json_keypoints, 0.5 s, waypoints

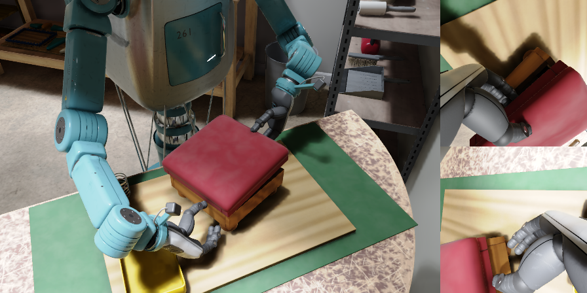R 509 -298 820, -30 92 -23, 57 -2 -82, 46, tips 16 16 124, 21 77 126, 4 77 126. L 442 -80 880, 0 -100 -8, 1 -8 100, 36, tips 15 -23 124, 21 -73 125, 4 -74 125. Base. Camera 892 -621 1475, -54 51 -67, 69 72 -1
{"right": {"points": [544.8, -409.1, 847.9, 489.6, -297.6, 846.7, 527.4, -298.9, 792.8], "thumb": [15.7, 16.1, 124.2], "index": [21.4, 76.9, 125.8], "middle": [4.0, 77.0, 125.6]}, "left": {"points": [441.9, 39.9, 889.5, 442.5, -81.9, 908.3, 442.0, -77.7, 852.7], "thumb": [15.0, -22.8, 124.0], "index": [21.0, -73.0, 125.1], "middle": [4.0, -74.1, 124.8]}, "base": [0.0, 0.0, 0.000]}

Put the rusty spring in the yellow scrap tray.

{"right": {"points": [553.1, -424.0, 892.0, 480.3, -325.4, 866.7, 531.3, -326.1, 817.2], "thumb": [15.7, 13.1, 125.2], "index": [21.4, 79.9, 125.8], "middle": [4.0, 80.0, 125.6]}, "left": {"points": [432.1, 76.7, 909.5, 434.8, -42.4, 934.6, 434.6, -43.9, 893.6], "thumb": [19.1, -59.4, 109.8], "index": [20.0, -47.5, 117.2], "middle": [4.6, -61.2, 120.9]}}
